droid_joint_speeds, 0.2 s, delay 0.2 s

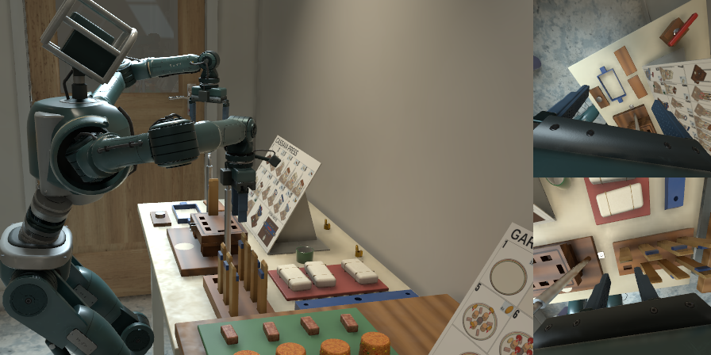R joints 122 60 -115 119 -76 85 52, 387 -257 193, 0 0 -100, 4 -100 0, 42. L joints 140 61 -126 92 -68 99 -104, 440 382 306, 0 0 -100, 77 -63 0, 110. Torso joints 306. Base. Camera 39 -1617 658, 28 92 -26, 96 -28 3

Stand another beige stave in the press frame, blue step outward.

[0.00, 0.00, 0.00, 0.00, 0.00, 0.00, 0.00, 0.61, 0.00, 0.00, 0.00, 0.00, 0.00, 0.00, 0.00, 0.00, 0.000, 0.000, 0.000, 0.00]
